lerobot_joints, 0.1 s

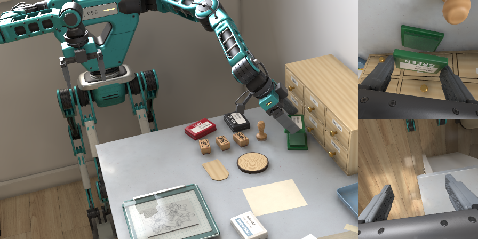R joints 105 31 -86 109 -74 97 -101, 384 -83 196, 0 0 -100, 0 100 0, 94. L joints 94 26 -122 33 78 -68 83, 671 461 80, 24 57 -78, -92 39 0, 83. Torso joints 85. Camera 1862 -111 957, -82 17 -54, 26 96 -10
{"right_j1.pos": 105.1, "right_j2.pos": 31.1, "right_j3.pos": -86.0, "right_j4.pos": 108.9, "right_j5.pos": -73.8, "right_j6.pos": 96.8, "right_j7.pos": -100.7, "right_grip.pos": 100, "left_j1.pos": 93.7, "left_j2.pos": 25.6, "left_j3.pos": -121.6, "left_j4.pos": 33.1, "left_j5.pos": 78.3, "left_j6.pos": -67.6, "left_j7.pos": 82.8, "left_grip.pos": 88, "t1.pos": 84.7}

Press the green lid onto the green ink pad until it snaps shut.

{"right_j1.pos": 105.6, "right_j2.pos": 31.0, "right_j3.pos": -85.7, "right_j4.pos": 108.5, "right_j5.pos": -73.2, "right_j6.pos": 97.2, "right_j7.pos": -100.9, "right_grip.pos": 100, "left_j1.pos": 94.1, "left_j2.pos": 25.9, "left_j3.pos": -120.9, "left_j4.pos": 33.4, "left_j5.pos": 77.7, "left_j6.pos": -68.2, "left_j7.pos": 82.6, "left_grip.pos": 70, "t1.pos": 59.7}
